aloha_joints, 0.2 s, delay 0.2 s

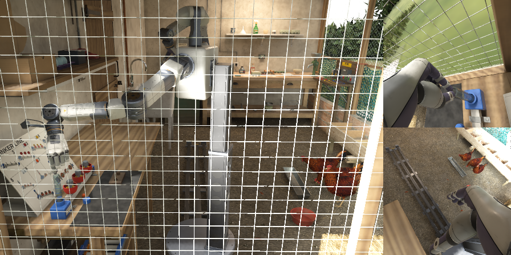R joints -17 142 51 139 -48 98 28, 300 -251 1350, 38 -8 -92, -61 -77 -18, 96, tips 15 -12 123, 21 106 124, 4 106 125, -13 107 122, -28 104 102. L joints 22 67 -15 58 32 -97 106, 368 769 1051, 0 0 -100, 65 -76 0, 0, tips 15 -38 125, 17 -51 125, 7 -44 74, -10 -40 66, -22 -39 59. Torso joints 895. Base. Camera -456 1618 1571, 29 -91 -31, -95 -31 1
[0.391, 1.171, -0.265, 1.013, 0.564, -1.691, 1.853, 0.00, 0.015, -0.038, 0.125, 0.017, -0.051, 0.125, 0.007, -0.044, 0.074, -0.010, -0.040, 0.066, -0.022, -0.039, 0.059, -0.305, 2.475, 0.884, 2.428, -0.842, 1.718, 0.483, 1.00, 0.015, -0.012, 0.123, 0.021, 0.106, 0.124, 0.004, 0.106, 0.125, -0.013, 0.107, 0.122, -0.028, 0.104, 0.102, 0.895, 0.000, 0.000, 0.000]

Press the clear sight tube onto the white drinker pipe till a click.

[0.399, 1.147, -0.279, 0.980, 0.543, -1.667, 1.853, 0.00, 0.016, -0.047, 0.122, 0.018, -0.044, 0.123, 0.007, -0.044, 0.072, -0.010, -0.040, 0.064, -0.021, -0.039, 0.058, -0.306, 2.479, 0.886, 2.426, -0.840, 1.717, 0.484, 1.00, 0.015, -0.012, 0.123, 0.021, 0.106, 0.124, 0.004, 0.106, 0.125, -0.013, 0.107, 0.122, -0.028, 0.104, 0.102, 0.895, 0.000, 0.000, 0.000]
